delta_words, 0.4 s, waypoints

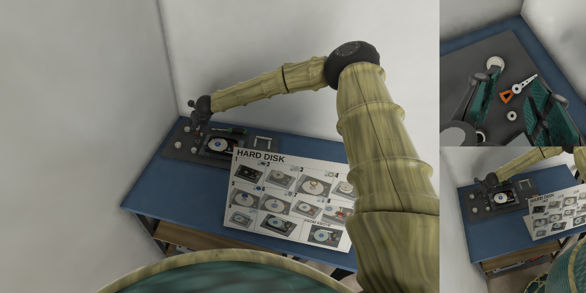R -122 627 771, -29 81 51, 87 0 50, 44. Base. Head -8 46. Camera 702, 0 72 70, 100 0 0

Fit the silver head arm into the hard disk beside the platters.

R left 1 away 30 cw 11 B500500500
